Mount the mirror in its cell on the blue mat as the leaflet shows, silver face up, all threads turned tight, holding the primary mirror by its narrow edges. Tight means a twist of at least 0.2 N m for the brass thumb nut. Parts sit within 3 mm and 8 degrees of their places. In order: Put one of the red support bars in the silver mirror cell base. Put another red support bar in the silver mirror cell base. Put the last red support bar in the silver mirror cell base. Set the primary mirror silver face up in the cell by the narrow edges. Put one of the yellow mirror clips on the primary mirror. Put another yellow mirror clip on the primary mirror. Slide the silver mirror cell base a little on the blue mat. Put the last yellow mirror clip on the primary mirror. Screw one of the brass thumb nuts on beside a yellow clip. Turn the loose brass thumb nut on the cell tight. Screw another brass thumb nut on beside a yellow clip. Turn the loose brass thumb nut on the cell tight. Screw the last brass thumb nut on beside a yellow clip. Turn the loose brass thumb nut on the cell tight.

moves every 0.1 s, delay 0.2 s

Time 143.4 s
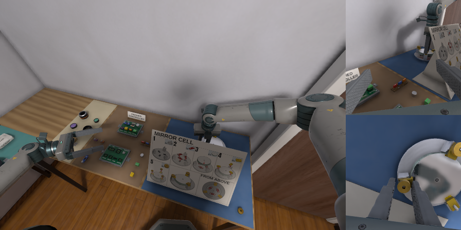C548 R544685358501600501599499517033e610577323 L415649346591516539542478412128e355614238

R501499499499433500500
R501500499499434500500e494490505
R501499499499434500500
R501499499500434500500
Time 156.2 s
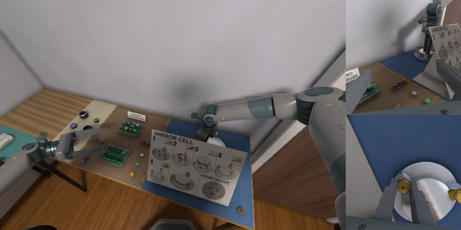C548 R544686358501600500582500557024e609574324 L415649346591516539542478412128e355614237

R500500499501566500500e503512495
R500500499501566500500
R500500499501566500500
R500500499501566500500e502512495
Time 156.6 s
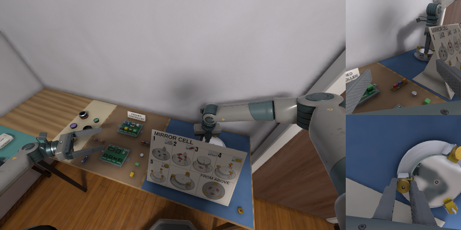C548 R544686358501600500599499486024e610578323 L415649346591516539542478412128e355614238

R500500499501566501500
R500500499501567501500
R500500499501567501500e501513495
R500500499500567501500
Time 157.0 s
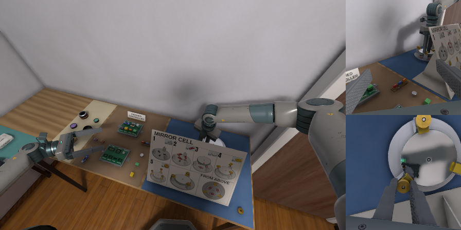C548 R544686358501600500563500422024e612583321 L415649346591516539542478412128e355614238

R500500499500563501500
R500500499500545501500
R500500499501525500500
hold
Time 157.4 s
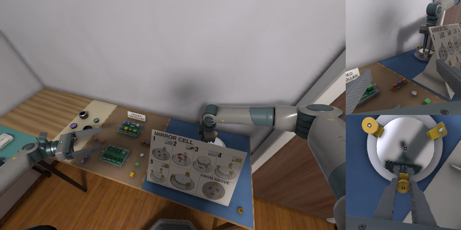C548 R544686358501600500498500400024e612587319 L415650346591516539542478412128e355614238

hold
hold
hold
R500500499500479501510
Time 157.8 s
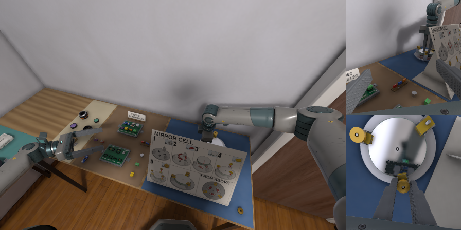C548 R545686358501600500490500401024e613587318 L415650346591516539542478412128e355614238

R500499499500458501508e497490506
R500499499500441500500
R500498500500436500500
R501499499500434500500
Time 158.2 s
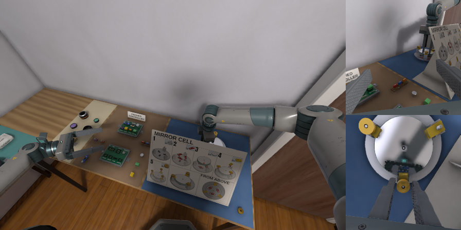C548 R544686358501600500525500403032e612585320 L415649346591516539542478412128e355614238

R501499499499434500500e494489507
R501499499500434500500
R501499499500434500500
R501499499500434500500e494487507
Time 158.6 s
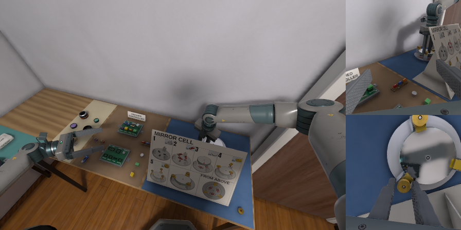C548 R544686358501600500584499445032e611581322 L415649346591516539542478412128e355614238

R501499499499433500500
R501499499499433500500
R501499499499434500500
R501499499500434500500e494489506
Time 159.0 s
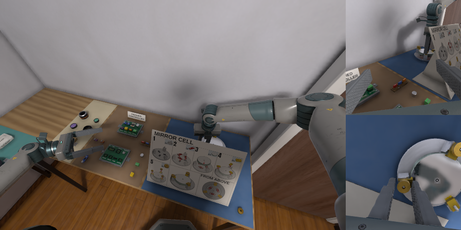C548 R544686358501600500598499518032e610577323 L415650346591516539542478412128e355614238

R501499499500434500500
R501499499500434500500
R500498499500434500500
R500499499499434500500
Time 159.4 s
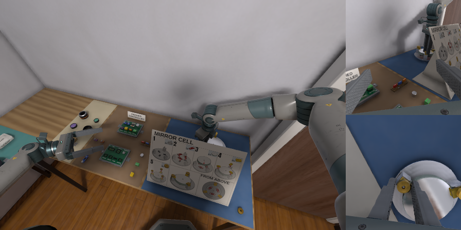C548 R544686358501600500560499580032e608573325 L415650346591516539542478412128e355614238

R501499499499440500468e493493505
R501499499500475500500
R501499499500515500500
R501499499500548500500e501508498
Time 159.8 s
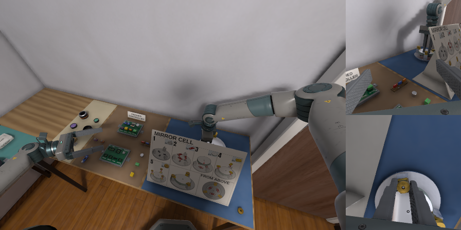C548 R544686358501600500500500600024e607571326 L415649346591516539542478412128e355614238

R501499499500562500500
R501499499501566500500
R501499499501566500500e503510496
R501499499501566500500
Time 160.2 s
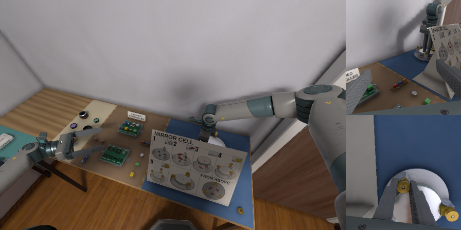C548 R544686358501600500556500583024e608573325 L415649346591516539542478412128e355614237

R501499498501566500500
R501500498501566500500e503510496
R500500498501566500500
R500500498501566500500
